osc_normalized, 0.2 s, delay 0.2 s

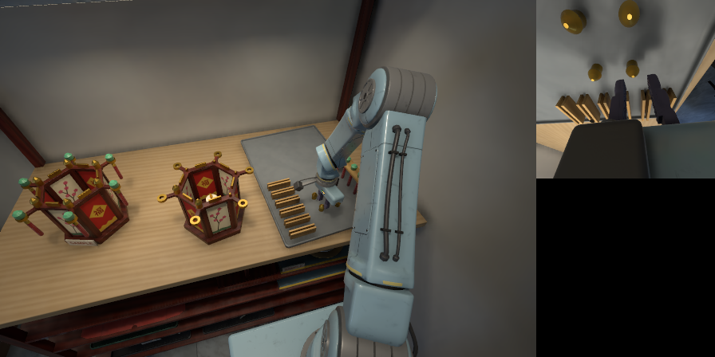R 521 -159 59, 0 0 -100, -98 -18 0, 28. Base. Camera 18 164 747, 67 -18 -72, -25 -97 0

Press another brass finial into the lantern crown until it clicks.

[0.001, 0.000, -0.002, 0.000, 0.000, 0.000, 0.25, 0.000, 0.000, 0.000]
